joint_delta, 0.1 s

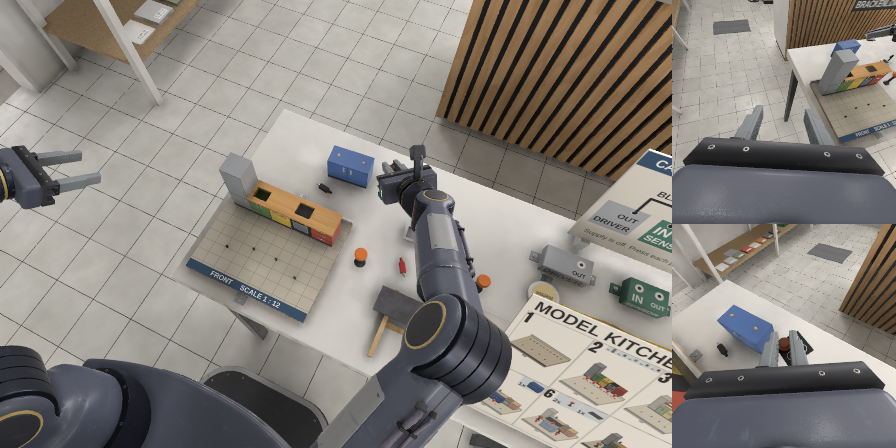R joints 9 61 9 68 53 19 79, 741 -110 917, 64 53 -56, 64 -77 0, 14. L joints -19 17 -79 120 80 60 47, 417 397 1030, 77 -28 -57, -34 -94 0, 59. Torso joints 533. Base. Camera 237 -212 1687, 38 18 -91, 43 -90 0

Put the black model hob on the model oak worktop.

R498441572606551342491493 L499500500500500499501500 B500500500
